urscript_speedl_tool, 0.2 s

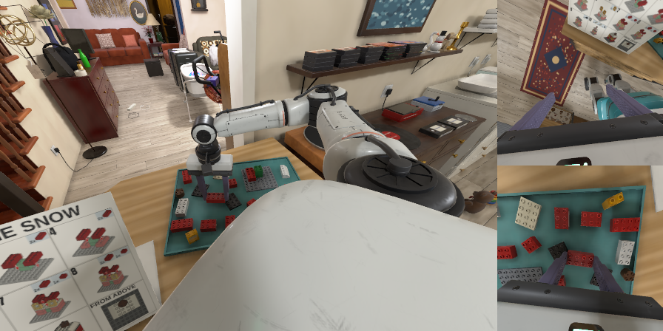R -113 487 413, -1 100 0, -100 -1 1, 62. L -301 152 -210, 0 100 0, 50 0 87, 128. Base. Head -60 40. Camera 534, 0 65 76, 100 0 0

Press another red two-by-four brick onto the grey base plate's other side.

speedl(in_tool([-0.158, -0.183, -0.060, 0.03, -0.01, 1.42]), a=5) # right
rq_move(151) # right
speedl(in_tool([0.000, 0.000, 0.000, 0.00, 0.00, 0.00]), a=5) # left
rq_move(0) # left
set_base([0.000, 0.000, 0.00])
set_head([0.00, 0.00])
